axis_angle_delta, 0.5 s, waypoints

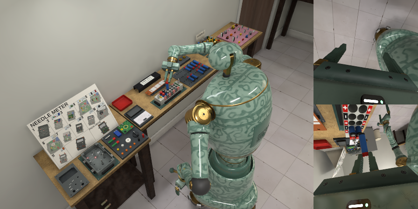R 517 34 949, -37 78 -51, -91 -42 2, 17. L 109 341 497, 0 0 -100, 1 -100 0, 110. Base. Camera -347 895 1983, 53 -46 -71, -71 -70 -7

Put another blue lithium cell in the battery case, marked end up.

right position: -0.1 -0.1 -2.1; rotation: 0.62 -0.66 0.41 1.3; gripper: 1.2
left position: 0.0 0.0 0.0
base: 0.0 0.0 0.0
